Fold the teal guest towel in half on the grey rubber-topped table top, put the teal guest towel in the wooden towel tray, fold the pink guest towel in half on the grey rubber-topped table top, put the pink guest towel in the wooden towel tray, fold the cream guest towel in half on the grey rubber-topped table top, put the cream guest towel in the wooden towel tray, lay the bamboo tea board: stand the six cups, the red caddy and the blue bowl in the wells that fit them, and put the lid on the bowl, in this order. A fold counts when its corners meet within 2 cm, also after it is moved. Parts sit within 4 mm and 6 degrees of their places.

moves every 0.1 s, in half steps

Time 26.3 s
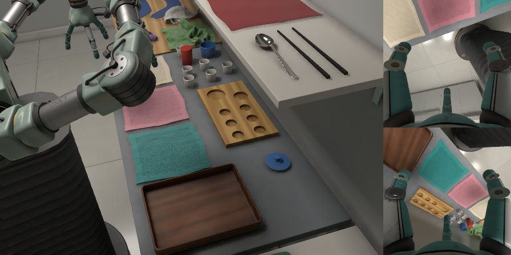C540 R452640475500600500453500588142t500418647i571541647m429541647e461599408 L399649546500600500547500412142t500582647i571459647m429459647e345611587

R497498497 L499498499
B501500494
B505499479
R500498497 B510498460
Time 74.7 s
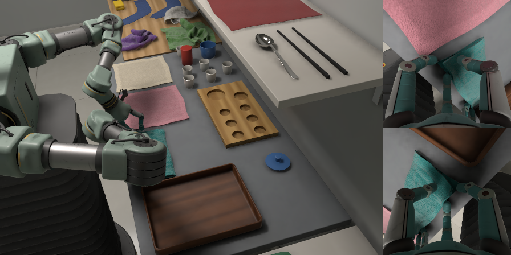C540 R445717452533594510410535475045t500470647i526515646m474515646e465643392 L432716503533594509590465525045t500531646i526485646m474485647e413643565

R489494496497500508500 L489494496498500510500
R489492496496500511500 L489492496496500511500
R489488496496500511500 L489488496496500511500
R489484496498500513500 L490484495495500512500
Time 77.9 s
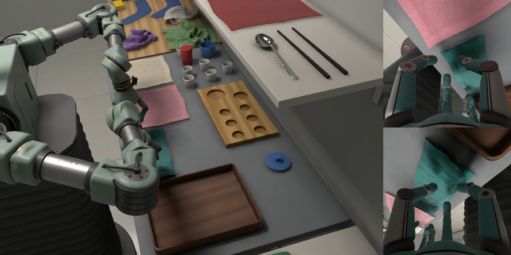C540 R449709459508596527404515475045t500470647i526515646m474515646e462647376 L433704503504600501596496527045t500531646i526485646m474485647e410635569

R505522512517500498500
R501530507511500498500
R498530504507500499500
R497524500
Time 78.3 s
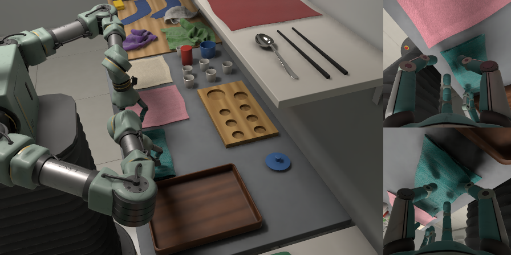C540 R450714460508594533405517476045t500470647i526515646m474515646e460652373 L433704503504600501596496527045t500531646i526485646m474485647e410635569

R497514497
hold
R496500493e499496496
R495498491e501490492
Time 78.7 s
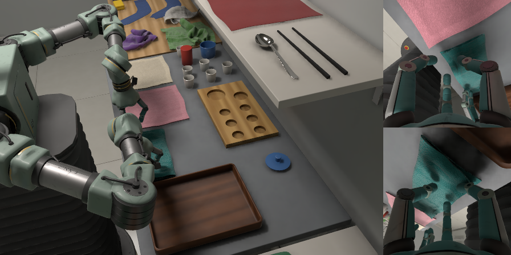C540 R450715460508594533405517476044t500470647i525515646m474515646e459654372 L433704503504600501596496527045t500531646i526485646m474485647e410635569

R495498488i501500500e499492490
R495498486e497498487
R495498483
R495498483
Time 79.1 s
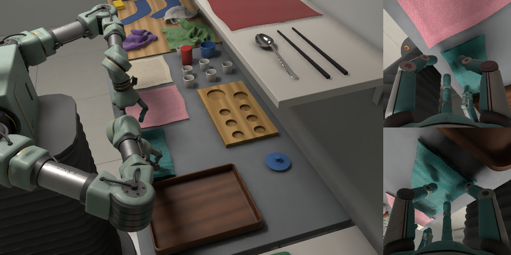C540 R449715457508594533405517476044t500470647i525515646m474515646e459653370 L433704503504600501596496527045t500531646i526485646m474485647e410635569

R495498486
R495498488i501500501
hold
R498498494
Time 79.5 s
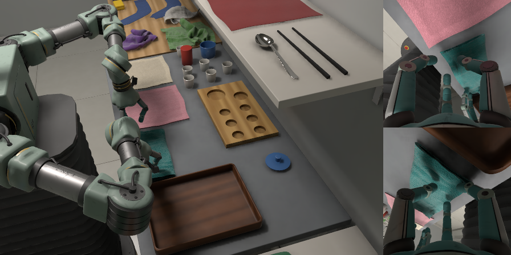C540 R449715456508594533405517476044t500470647i526515647m474515646e458653368 L433704503504600501596496527045t500531646i526485646m474485647e410635569

R497494497
R497488497
R499478499
R499470499
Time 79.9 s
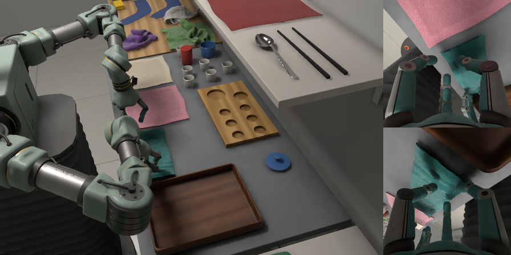C540 R449714455508594533404517476045t500470647i526515647m474515646e458652368 L433704503504600501596496527045t500531646i526485646m474485647e410635569

R497464500
R497462500
R499470501
hold
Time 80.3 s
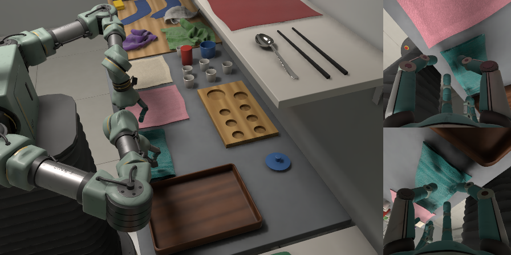C540 R449709455508594533405517476045t500470647i526515647m474515646e459649368 L433704503504600501596496527045t500531646i526485646m474485647e410635569

hold
R497496500
R497496500
hold
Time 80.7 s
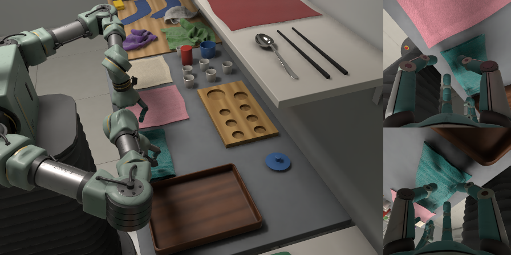C540 R449708455508594533404517476045t500470647i526515647m474515646e459648368 L433704503504600501596496527045t500531646i526485646m474485647e410635569

R497498500
R497506503
R498516507
R498526510
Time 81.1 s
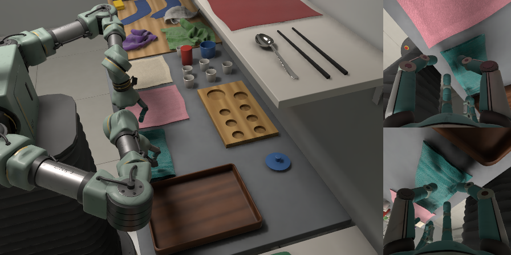C540 R449710456508594533405517476045t500470647i526515647m474515646e459649368 L433704503504600501596496527045t500531646i526485646m474485647e410635569

R498530510
R498530510
R497524508
R497516505
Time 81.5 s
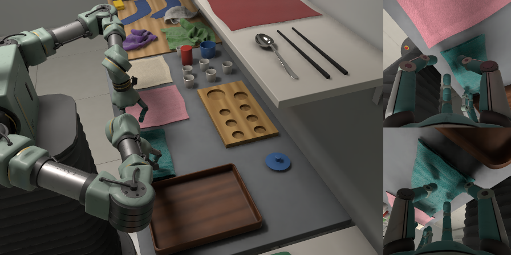C540 R449714457508594533404517476045t500470647i526515647m474515646e459652370 L433704503504600501596496527045t500531646i526485646m474485647e410635569

R497510503
hold
Ri500500499
hold
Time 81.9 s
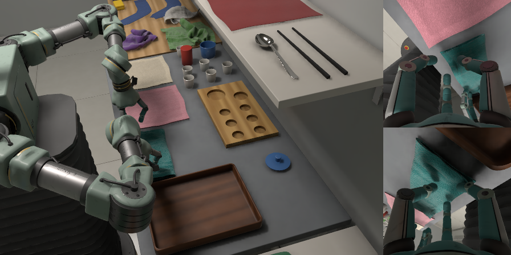C540 R449715458508594533404517476045t500470647i526515647m474515646e459653370 L433704503504600501596496527045t500531646i526485646m474485647e410635569

R497498497
R496498493
R495498488
R495498486
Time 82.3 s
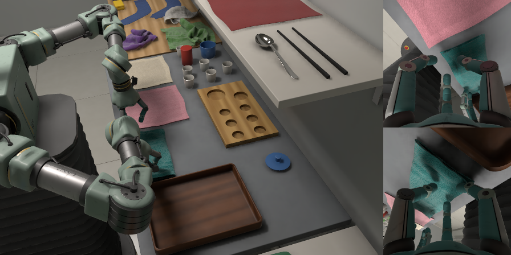C540 R448716457508594533405517476044t500470647i526514646m474515646e458653369 L433704503504600501596496527045t500531646i526485646m474485647e410635569

R495498486i500501501
R498498486
R498498486
R497498487i501501501
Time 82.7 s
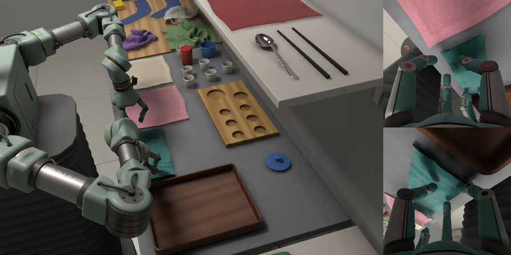C540 R448716455508594533405517476044t500470647i525515646m474515646e457653367 L433704503504600501596496527045t500531646i526485646m474485647e410635569

R496498490
R496498493
Ri502501500
R497494497
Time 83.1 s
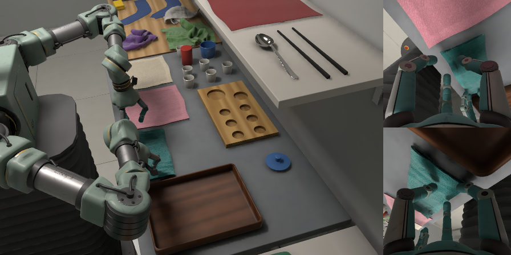C540 R448716453508594533405517476044t500470647i525515647m474515646e457653366 L433704503504600501596496527045t500531646i526485646m474485647e410635569

R497488500
R499478501
R501468504i501500500e507474507
R506460510
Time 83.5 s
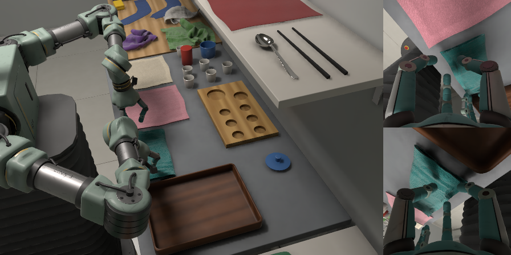C540 R448713454508594533404517476045t500470647i527516647m474515646e457652366 L433704503504600501596496527045t500531646i526485646m474485647e410635569

R513458515i500499500
R510468515
hold
R500490503i499500500
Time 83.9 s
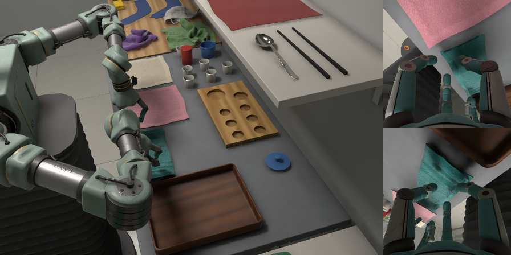C540 R450708456508594533404517476045t500470647i527515647m474515646e459648368 L433704503504600501596496527045t500531646i526485646m474485647e410635568

hold
hold
hold
R501498501497500500500 L503498500
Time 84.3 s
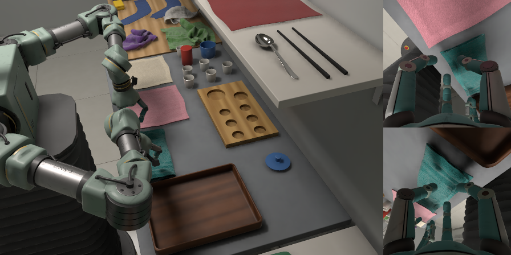C540 R450708455508594533404517476045t500470647i526515647m474515646e459647368 L433704503504600501596496527045t500531646i526485646m474485647e410635568

R504496502494500500500 L510498499500500503500
R511494504489500502500 L523498499
R518492505484500503500 L533498498
R522490507480500504500 L543500497500500503500
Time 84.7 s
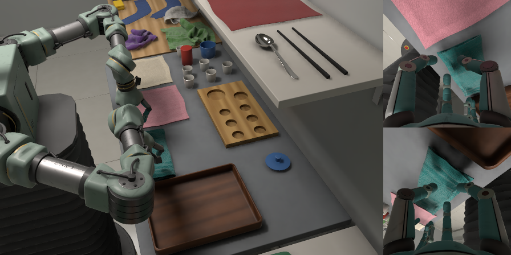C540 R452707456507596528404515475045t500470647i526515647m474515646e460646370 L437704503502600501596498527045t500531646i526485646m474485647e411635568

R524488509478500506500 L546502497
R525490510478500506500 L546508497498500504500
R526494509478500506500 L544512498
R528502510477500504500 L541518498
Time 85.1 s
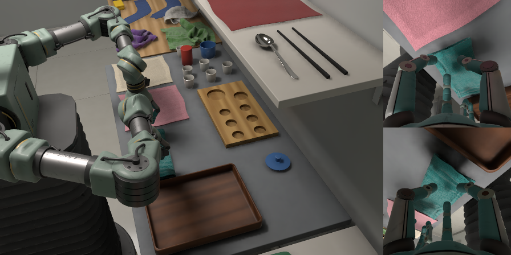C540 R456707457504599516404508473045t500470647i526515647m474515646e462641377 L444706502500600500596500527045t500531646i526485646m474485647e413635565

R531510510477500504500 L540522497
R531518510477500504500 L537524497
R531522510480500504500 L536524498
R525522507483500505500 L528520499
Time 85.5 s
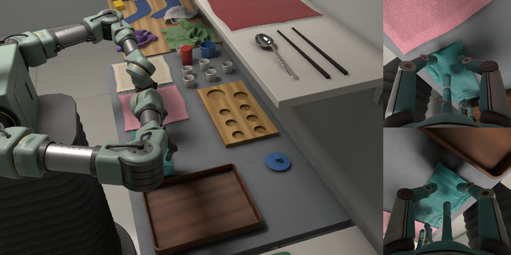C540 R461710458501600504404502473045t500470647i526515647m474515646e464639386 L450710502500600500596500527045t500531646i526485646m474485647e416638562

R519516507489500502500 L520516498
R511510504493500501500
L504502499
hold
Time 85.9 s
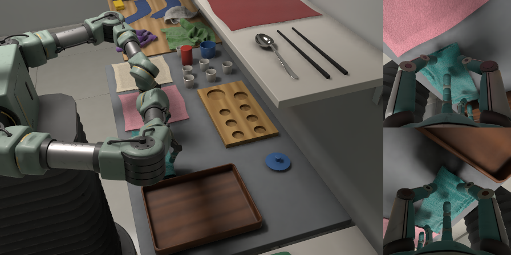C540 R463712459500600500404500473045t500470647i526515647m474515646e465639389 L452712502500600500596500527045t500531646i526485646m474485647e417639561

hold
hold
R499502499 L499502499
R500506500 L499508499
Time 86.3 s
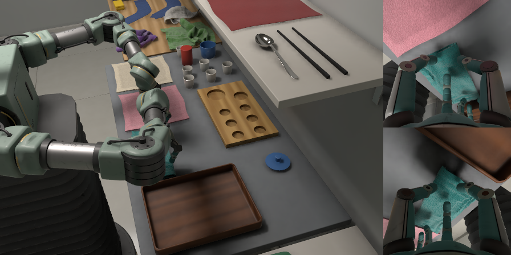C540 R463712459500600500404500473045t500470647i526515647m474515646e465639390 L453712502500600500596500527045t500531646i526485646m474485647e417639561

R500512500 L499514496
R500516500 L500518494
R499520499 L502520496
R499522499 L502520496
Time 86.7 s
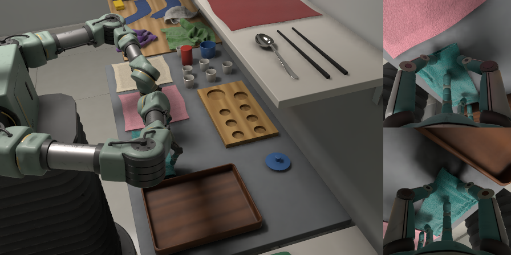C540 R464715459500600500404500473045t500470647i526515647m474515646e465641390 L453715501500600500596500527045t500531646i526485646m474485647e417641560

R499520499 L502518496
R500516500 L499516496
L500510497
L499504499
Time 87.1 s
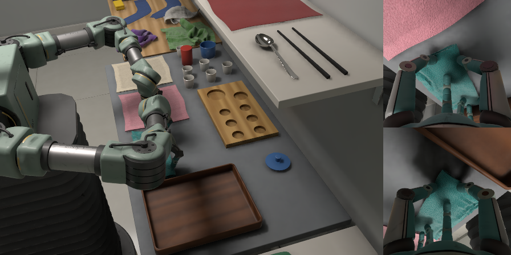C540 R464718459500600500404500473045t500470647i526515647m474515646e465643390 L453718501500600500596500527045t500531646i526485646m474485647e418643559

hold
R499498499
hold
hold
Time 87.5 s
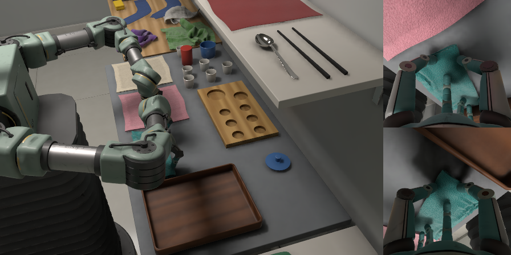C540 R464718459500600500404500473045t500470647i526515647m474515646e465643390 L453718501500600500596500527045t500531646i526484646m474485647e418643559

hold
hold
R499500499 L499500499
R499502499i501499500 L499502499
